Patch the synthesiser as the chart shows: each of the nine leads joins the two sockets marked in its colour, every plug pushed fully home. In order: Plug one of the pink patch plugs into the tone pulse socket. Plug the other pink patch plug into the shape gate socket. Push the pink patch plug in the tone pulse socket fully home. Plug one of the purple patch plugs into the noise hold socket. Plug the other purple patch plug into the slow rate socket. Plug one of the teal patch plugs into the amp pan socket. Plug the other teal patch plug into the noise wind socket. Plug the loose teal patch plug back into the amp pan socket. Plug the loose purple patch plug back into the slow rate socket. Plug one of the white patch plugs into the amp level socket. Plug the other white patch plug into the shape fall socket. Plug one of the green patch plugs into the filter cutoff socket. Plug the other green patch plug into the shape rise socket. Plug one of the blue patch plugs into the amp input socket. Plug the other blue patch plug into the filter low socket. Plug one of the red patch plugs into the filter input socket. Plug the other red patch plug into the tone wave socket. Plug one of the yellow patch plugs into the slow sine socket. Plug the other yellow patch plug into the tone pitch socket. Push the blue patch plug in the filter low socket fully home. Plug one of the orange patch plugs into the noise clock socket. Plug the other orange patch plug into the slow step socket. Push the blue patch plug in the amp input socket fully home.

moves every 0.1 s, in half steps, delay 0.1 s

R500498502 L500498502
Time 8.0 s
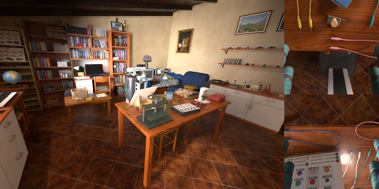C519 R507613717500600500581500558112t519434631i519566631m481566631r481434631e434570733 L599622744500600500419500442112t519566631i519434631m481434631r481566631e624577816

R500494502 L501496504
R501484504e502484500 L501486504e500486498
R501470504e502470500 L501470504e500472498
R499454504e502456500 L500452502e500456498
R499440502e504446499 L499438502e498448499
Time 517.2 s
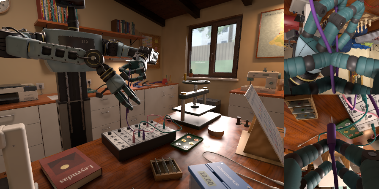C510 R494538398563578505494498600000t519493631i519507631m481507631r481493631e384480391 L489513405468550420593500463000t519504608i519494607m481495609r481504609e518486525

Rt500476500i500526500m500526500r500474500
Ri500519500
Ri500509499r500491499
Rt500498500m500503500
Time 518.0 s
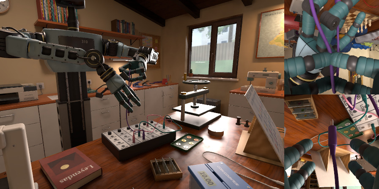C510 R494538398563578505494498600049t519467631i519533631m481533631r481467631e384480391 L489513405468550420593500463000t519504608i519494607m481495609r481504609e518486525

R488484501 L470502525
R484478501 L457506538
R482474502 L448506545
R480472502 L444506549
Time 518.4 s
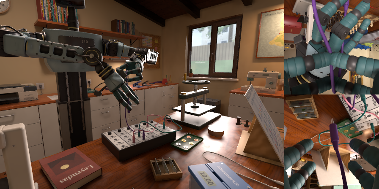C510 R492535398563578505494498600048t519468631i519532631m481532631r481468631e382479390 L485514410468550420593500463000t519504608i519494607m481495609r481504609e518485528

R480472500 L444506551
R478472500 L444508549
R478470498 L446508547
R472476498 L459506534
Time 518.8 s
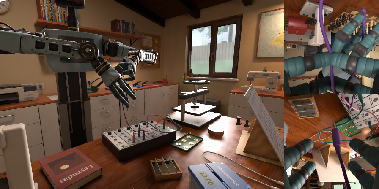C510 R489531398563578505494498600048t519468631i519532631m481532631r481468631e379477389 L476515418468550420593500463000t519504607i519494607m481495609r481504609e517485534

R466488499 L481500514
R460506497500500498500 L511496487
R459522495498500498500 L541492460
R461532495 L559488443e506494457
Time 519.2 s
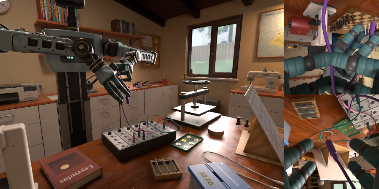C510 R484529397563577505494498600048t519468631i519532631m481532631r481468631e374476387 L474516419468550420593500463000t519504607i519494607m481495609r481504609e517485536

R464534497498500498500 L571486434e506496447
R468530499 L567486438e504498451
R472526500 L554490449e502500458
R480516500500500498500 L537492467e501500470
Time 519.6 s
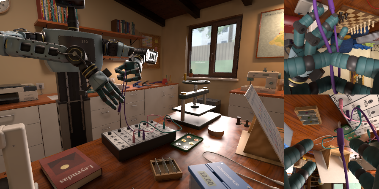C510 R478535396564577504495500600048t519468631i519532631m481532631r481468631e368478386 L485514409467550420593501462000t519504607i519494607m481495609r481504609e518485529

L521496482e500502482
L507496493e499504492
hold
hold
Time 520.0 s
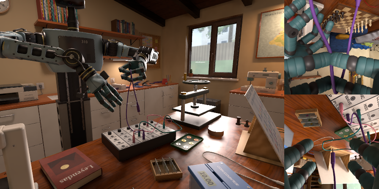C510 R476537396564576504495500600048t519468631i519532631m481532631r481468631e366480386 L489513405467550420593500462000t519504607i519494607m481495609r481504609e518485525

hold
hold
hold
hold
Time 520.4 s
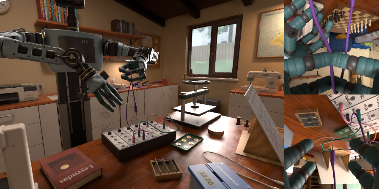C510 R476537396564576504495500600048t519468631i519532631m481532631r481468631e366479386 L489513405468550420593500463000t519504607i519494607m481495609r481504609e518485525

hold
hold
hold
hold
